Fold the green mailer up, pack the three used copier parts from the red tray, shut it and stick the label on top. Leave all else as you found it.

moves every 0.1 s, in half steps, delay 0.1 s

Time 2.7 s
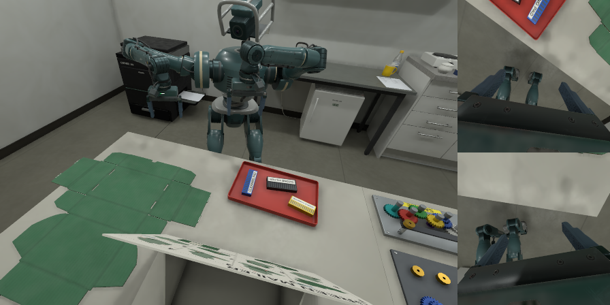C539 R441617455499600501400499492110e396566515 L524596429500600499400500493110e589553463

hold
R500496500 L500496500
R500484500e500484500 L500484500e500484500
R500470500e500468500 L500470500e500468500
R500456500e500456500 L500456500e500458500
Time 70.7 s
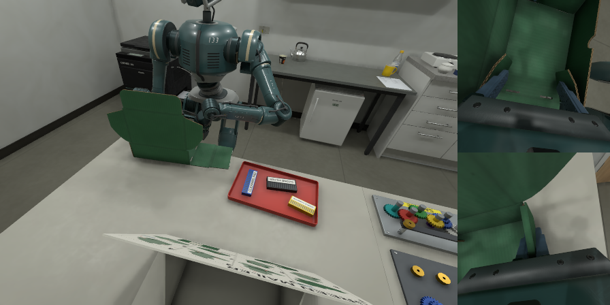C539 R414642426492585448401500515009e413635518 L461636427451587507515500599099e558604445

hold
hold
hold
hold
hold
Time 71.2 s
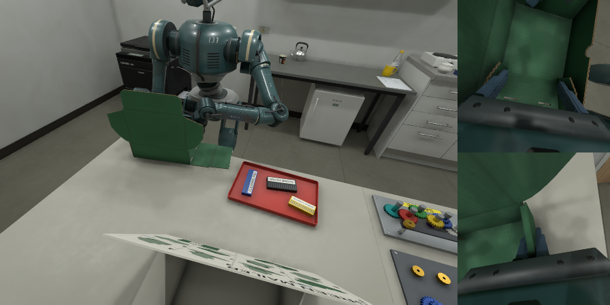C539 R414642426492585448401500514009e413635518 L461636427450586507515500599099e558604445

L502502499
hold
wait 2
L543496493500500500511
L588490487
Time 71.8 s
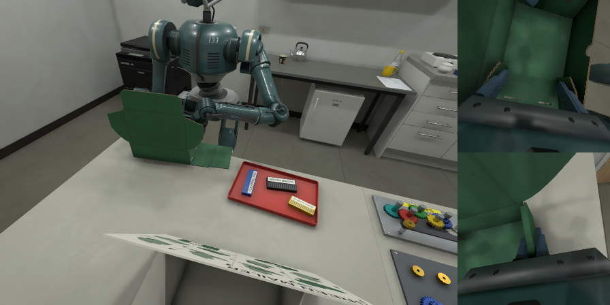C539 R414642426492585448401500514009e413635518 L462636427450586507515500599099e561603445

L611488483
L608488485501500502500
L606490496502500503500
L606494511503500505500
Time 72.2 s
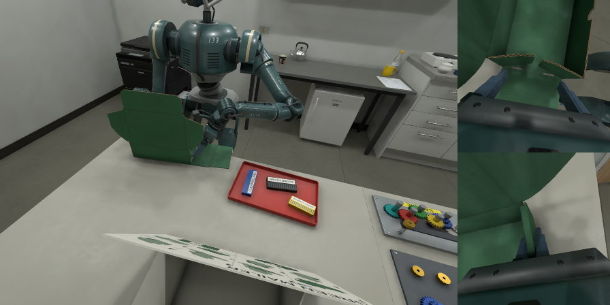C539 R414642426492585448401500514009e413635518 L488633425450586507515501599110e581596454

L600500534504502507500
L592504554504504509500
L587506562504504509500
L586506563505504511500
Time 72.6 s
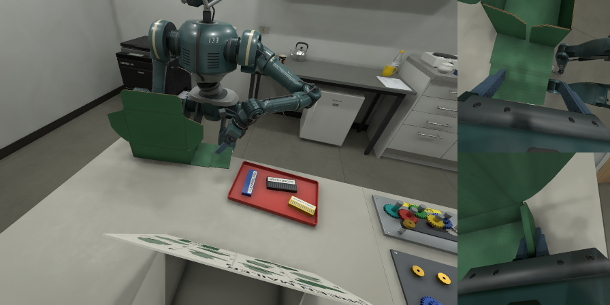C539 R414642426492585448401500514009e413635518 L508633435445583510517500598110e601583469

L586512563506504513500
L581524559506504513500
L553556539507504517500
L520582518508504519500
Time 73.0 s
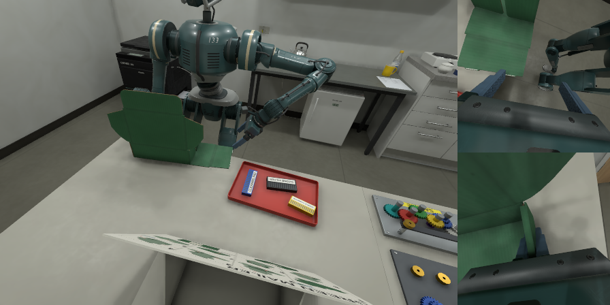C539 R414642426492585448401500514009e413635518 L523637446439578515521498598110e609563480

L484582508506504516500
L460564508504504509500e483576485
L445538508
L446514505
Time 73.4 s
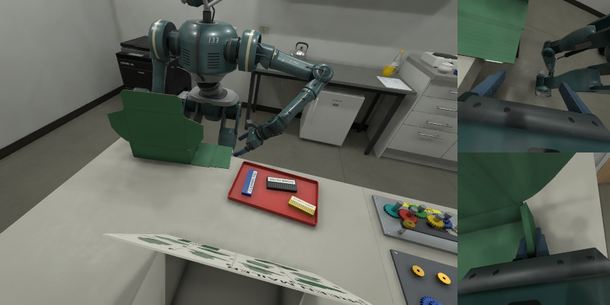C539 R414642426492585448401500514009e413635518 L519653448432570520523496597110e605578477

L466474503
L488438501
L494418499
L490416499
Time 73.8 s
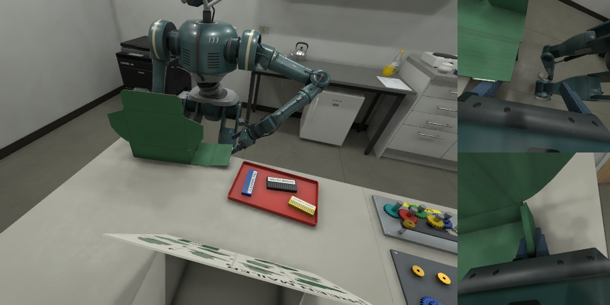C539 R414642426493585447401500514009e413635518 L512643449432571519523496597110e606574477

L481418493
L472424483
L468446449
L466468414
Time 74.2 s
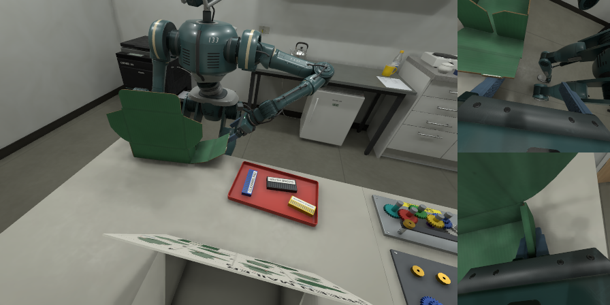C539 R414642426493585447401500514009e413635518 L508629447432571519523496597110e605573474

L468478396
L467480394
L460480397498498508500e443548440
L449480399497494517500e444538446
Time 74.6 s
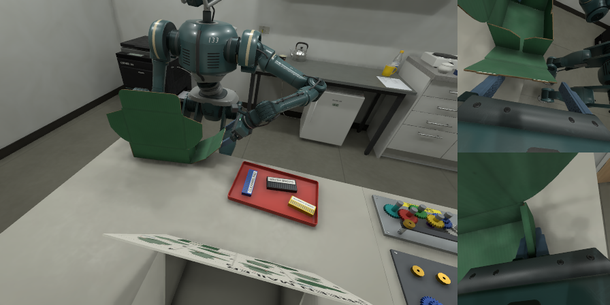C539 R414642426493585447401500514009e413635518 L502624425431570519522496597110e594587462

L442476411496492522500
L438472429499490527500
L429468463502490532500
L426466497502490532500
